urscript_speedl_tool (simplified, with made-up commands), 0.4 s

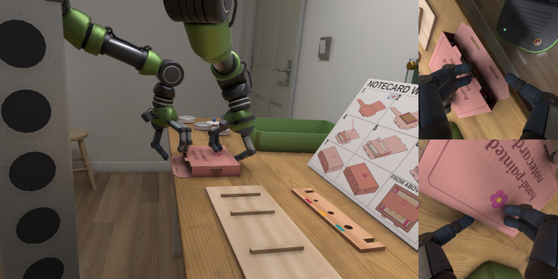R 65 284 857, -24 96 16, -80 -29 52, 46, tips 0 -32 129, 12 31 130, -12 32 131. L -85 284 854, 35 85 -40, -72 52 47, 55, tips 0 37 135, 12 -36 135, -12 -36 135. Base. Camera 307, 1 26 96, 100 -5 0

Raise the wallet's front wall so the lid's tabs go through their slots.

right: speedl(in_tool([0.000, 0.000, 0.000, 0.00, 0.00, 0.00]), a=5)
right: rq_move(156)
right: set_thumb([0.000, 0.000, 0.000])
right: set_index([0.000, 0.000, 0.000])
right: set_middle([0.000, -0.003, -0.002])
left: speedl(in_tool([-0.019, -0.018, -0.006, 0.05, -0.01, 0.01]), a=5)
left: rq_move(144)
left: set_thumb([0.000, 0.000, 0.000])
left: set_index([0.000, 0.000, 0.000])
left: set_middle([0.000, 0.000, 0.000])
set_base([0.000, 0.000, 0.000])
